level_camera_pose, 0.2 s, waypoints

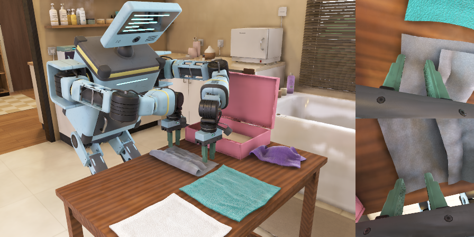R -31 535 1267, -2 100 -1, -75 -2 -67, 32. L 112 536 1112, -1 100 0, -75 -1 -66, 32. Base. Camera 1287, -1 31 95, 100 3 0
R492634567498600499425498433032 L528634528499600500425499434032 B500500500

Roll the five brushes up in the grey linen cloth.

R493638567499600500425499433032 L528638529500600501425501434032
